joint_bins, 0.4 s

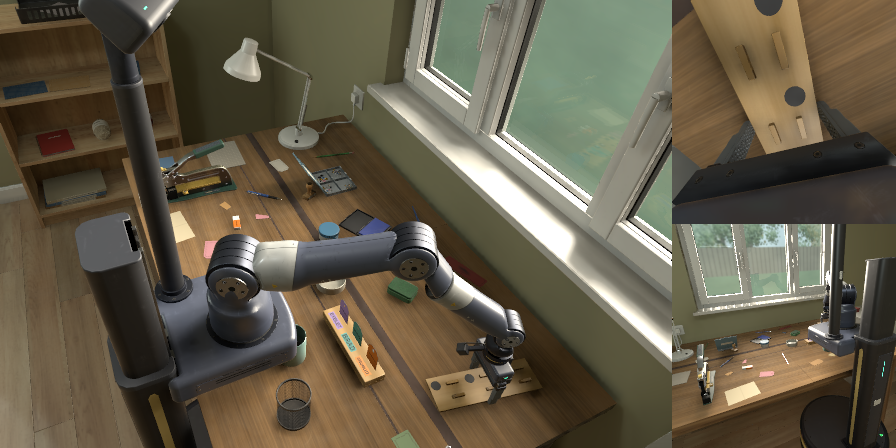R joints 29 82 45 0 53 -17, 592 -294 765, -1 0 -100, 20 98 -1, 91. Torso joints 577. Base. Camera -128 -746 1929, 37 65 -66, 89 -45 5

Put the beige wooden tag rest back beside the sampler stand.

128 129 127 128 128 128 255 128 128 128 128
